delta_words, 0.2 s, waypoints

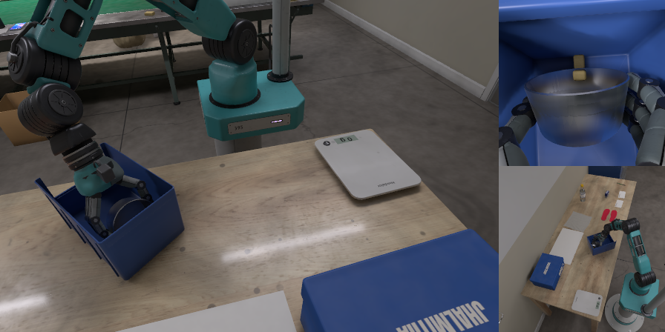R -251 437 359, 39 86 -32, -63 0 -78, 78, tips 0 -49 122, 19 45 123, 0 43 123, -19 40 123. Camera 1360, -3 66 75, 100 5 0

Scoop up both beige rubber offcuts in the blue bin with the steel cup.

R left 4 up 6 away 3 tipnear 6 tipright 7 close 14t500536496i500481500m500481500r500481499
